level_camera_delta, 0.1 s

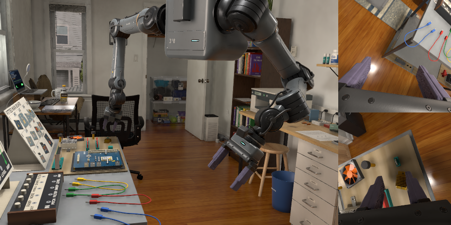R -327 426 1759, -29 88 38, 96 28 10, 45. L 171 346 882, -59 80 -10, -51 -28 81, 94. Camera 517, 1 18 98, 100 -3 0

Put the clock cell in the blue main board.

R498511522503491497500 L500500499500500500500
